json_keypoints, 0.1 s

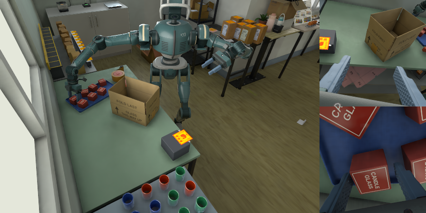R 401 -701 35, 22 -13 -97, 50 87 -1, 66. L 486 165 327, 26 -83 -49, -95 -31 1, 70. Base. Camera 1434 -133 880, -75 2 -66, 2 100 1
{"right": {"points": [374.7, -684.6, 151.3, 379.6, -738.0, 35.6, 422.7, -663.5, 35.1]}, "left": {"points": [454.9, 264.4, 386.7, 443.8, 151.0, 328.1, 529.0, 178.8, 326.9]}, "base": [0.0, 0.0, 0.000]}

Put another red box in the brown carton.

{"right": {"points": [373.9, -683.9, 151.0, 384.3, -729.1, 35.5, 417.9, -672.3, 35.1]}, "left": {"points": [454.7, 264.6, 386.5, 443.6, 151.2, 327.9, 528.9, 179.0, 326.7]}, "base": [0.1, 0.0, 0.000]}
